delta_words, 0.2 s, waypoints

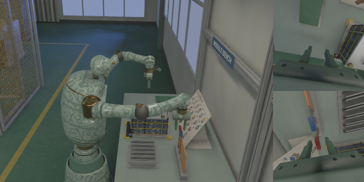R 305 969 1496, 0 100 0, -100 0 1, 44. L 121 907 2033, 0 100 -1, -1 -1 -100, 44. Base. Camera 1155, 1 43 90, 100 -2 0

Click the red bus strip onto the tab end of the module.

R right 0 L down 1 near 1 tipaway 1 B500500500
